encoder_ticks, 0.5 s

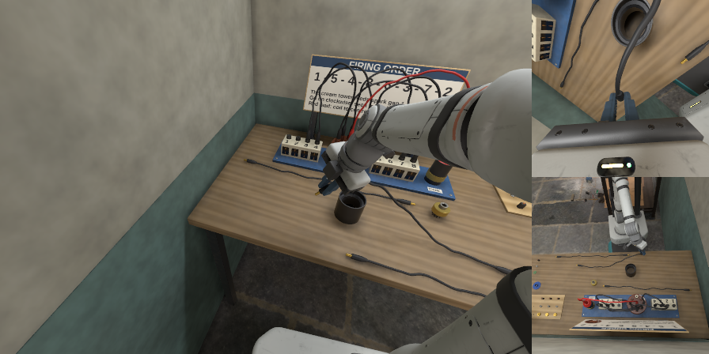R joints -6 -3 124 21 47 48, 451 103 165, 19 29 -94, -78 -54 -33, 13. Torso joints 362. Base. Camera 4 167 599, 72 15 -68, 21 -98 0
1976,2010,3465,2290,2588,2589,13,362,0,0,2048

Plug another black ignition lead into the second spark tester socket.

1860,2147,3320,2075,2492,2660,0,362,0,0,2048
